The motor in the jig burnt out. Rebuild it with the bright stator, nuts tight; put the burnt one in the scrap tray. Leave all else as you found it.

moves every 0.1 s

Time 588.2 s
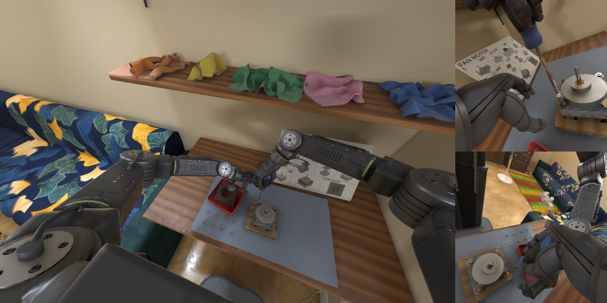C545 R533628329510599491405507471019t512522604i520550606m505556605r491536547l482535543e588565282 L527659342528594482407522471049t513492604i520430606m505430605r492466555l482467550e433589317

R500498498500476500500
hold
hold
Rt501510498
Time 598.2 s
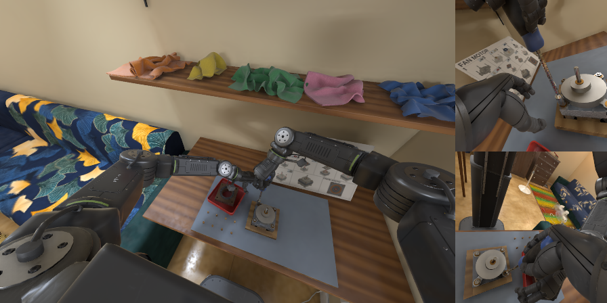C545 R533629329512599492411507454018t512522604i520550606m504556605r491536547l482535543e584565284 L527658342528594482407522471049t513492604i520430606m505430605r492466555l482467550e433589317

R499501499500544500500
R499501499500562500500
R500501500501573501500e542483473
R500501500501575501500t501510497m501491497
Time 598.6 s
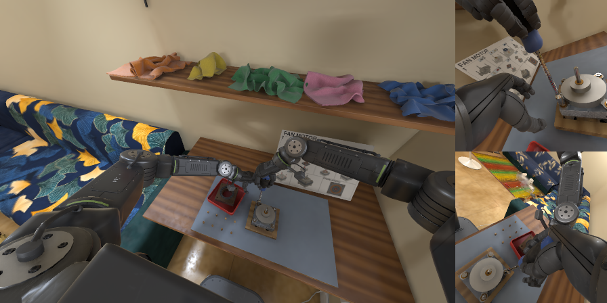C545 R532629329506599487403509521018t512523604i520551606m504557605r491536547l482535543e595563278 L527658342528594482407522471049t513492604i520430606m505430605r492466555l482467550e433589318

R499501500501569502500
R499501500501561502500
R498501498501557502500e506482495
R498501498501558501500e507509494 Le501501499
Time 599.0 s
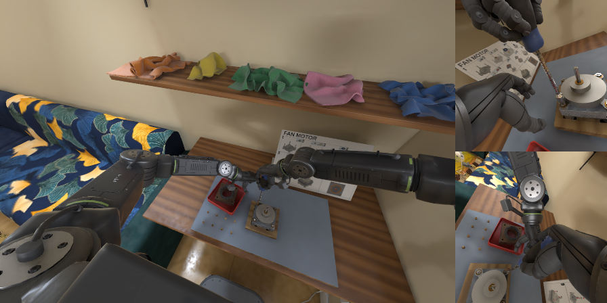C545 R532629330496599487439508579018t513523604i520551606m506557605r491536547l482535543e600551274 L527658342528594482407522471049t513492604i520430606m505430605r492466555l482467550e433589318

R499501500501562501500
R500500502502560501500
R501499503503552501500
R500498502
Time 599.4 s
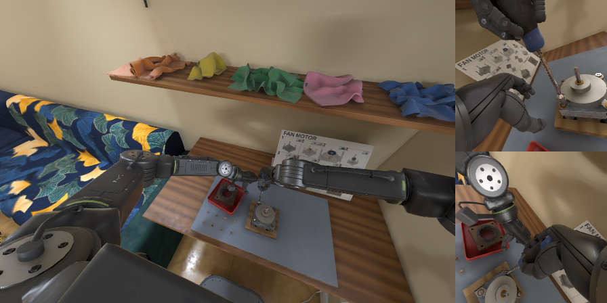C545 R531629330488599493497507600019t513522604i520550606m506556605r491536547l482535543e601560274 L527658342528594482407522471049t513492604i520430606m505430605r492466555l482467550e433589318

R499495501502512500500t500510498m499490496
R499495499501493500500e502492499
R500495498500479500500
R501497496499463500500
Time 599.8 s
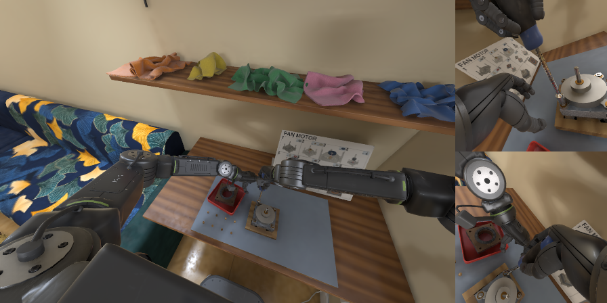C545 R531628330489599493489506599019t513522604i520550606m505556605r491536547l482535543e601559273 L527658342528594482407522471049t513492604i520430606m505430605r492466555l482467550e433589317

R501498496499449500500
R500498497500442500500
R500497499501441501500
R500497500501442501500
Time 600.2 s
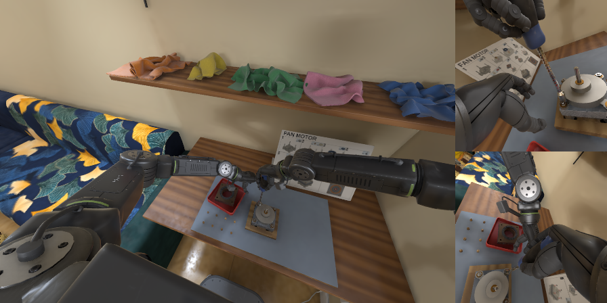C545 R532628329497599486434508574018t513522604i520550606m505556605r491536547l482535543e601554273 L527658342528594482407522471049t513492604i520430606m505430605r492466555l482467550e433589317

R500497499500438501500
R501498497500432502500
R501499496499426502500
R500499496499425502500e458521528
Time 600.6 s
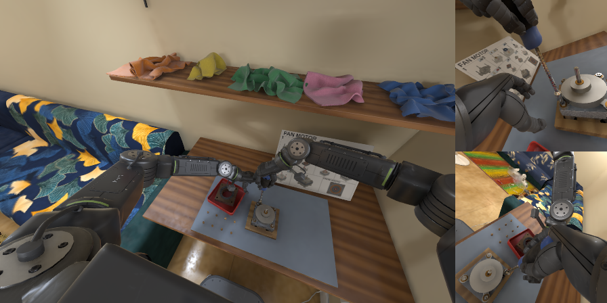C545 R533628329507599487401508509018t513522604i520550606m505556605r491536547l482535543e597563276 L527658342528594482407522471049t513492604i520430606m505430605r492466555l482467550e432589317

R500498497499434502500e456510528
R499498498499447501500
R500499498499466500500
R500501498
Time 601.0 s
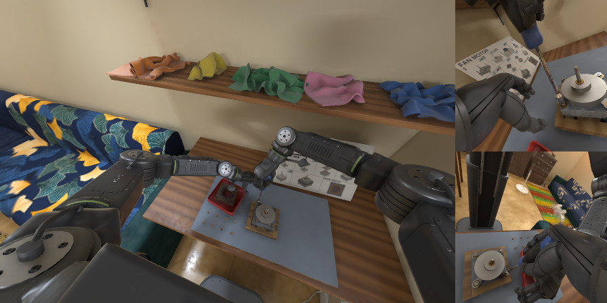C545 R533628329511599492411506455018t513522604i520550606m505556605r491536547l482535543e585566283 L527658342528594482407522471049t513492604i520430606m505430605r492466555l482467550e433589317

R501503498500493499500
R501504498
R501503498500506500500
R500502498500516500500e511498494
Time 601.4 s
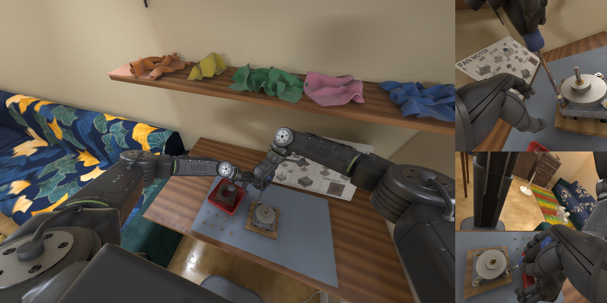C545 R533629329512599492411507454018t513522604i520550606m505556605r491536547l482535543e583567284 L527658342528594482407522471049t513492604i520430606m505430605r492466555l482467550e433589317

R499501499501537500500
R499501500501556499500
R499501500501570500500e542485474
R500501500501576501500m500491497
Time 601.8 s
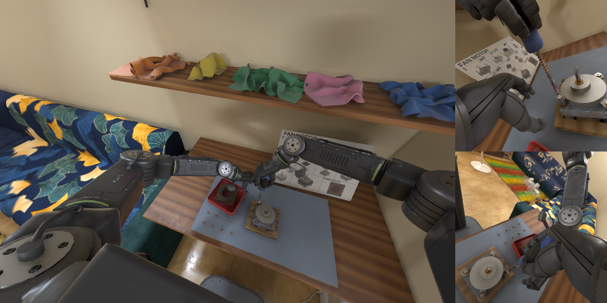C545 R532629329507599487401509512018t513523604i520551606m505557605r491536547l482535543e594564279 L527658342528594482407522471049t513492604i520430606m505430605r492466555l482467550e433589317

R500501500501571502500
R499501500501563502500e511458492
R499501499501556502500e502466498
R498501498500556501500e506497495 Le501501500
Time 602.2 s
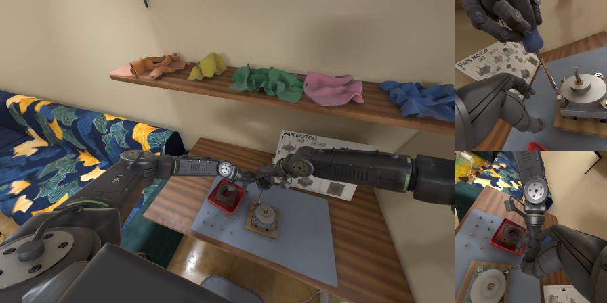C545 R532629330497599486433508574018t513523604i520551606m505557605r491536547l482535543e600552275 L527658342528594482407522471049t513492604i520430606m505430605r492466555l482467550e433589318

R498501499501559501500e509532491
R500500502502561501500e505538495
R502500503503558501500
R501499503503544501500
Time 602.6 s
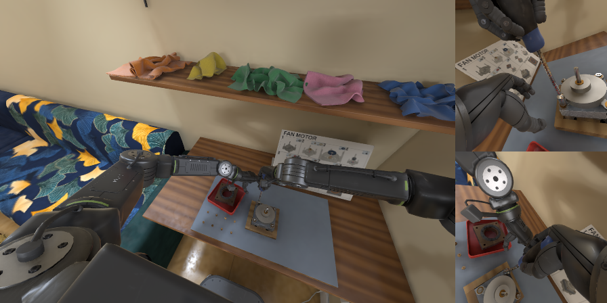C545 R531629330489599491484507598018t513523604i520551606m505557605r491536547l482535543e601560273 L527658342528594482407522470049t513492604i520430606m505430605r492466555l482467550e432589318

R500496501502523500500m500489496
R499495500501502499500
R500495499500486499500
R500496497500471500500e508487494
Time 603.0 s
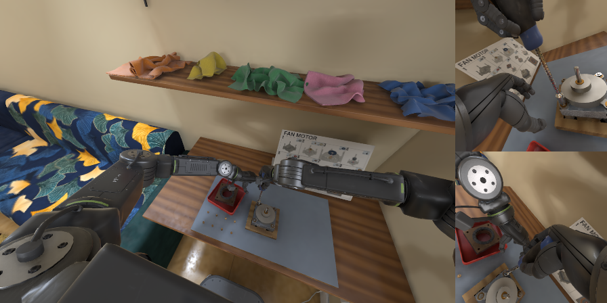C545 R531628330489599493494506600018t513522604i520550606m505556605r491536547l482535543e601562273 L527658342528594482407522470049t513492604i520430606m505430605r492466555l482467550e433589317

R500498496499455500500m500491496e506480496
R500498496499444500500
R500498498500440501500
R501497499501441502500
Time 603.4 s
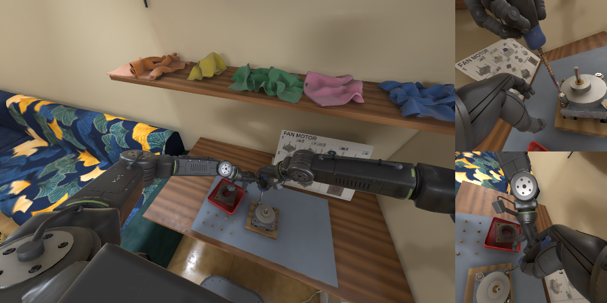C545 R532628329496599486439509579018t513523604i520551606m505556605r491536547l482535543e602556272 L527658342528594482407522471049t513492604i520430606m505430605r492466555l482467550e433589317

R501497499501438502500
R501498498500433501500
R500498497499427502500
R500498497499424502500e460520527
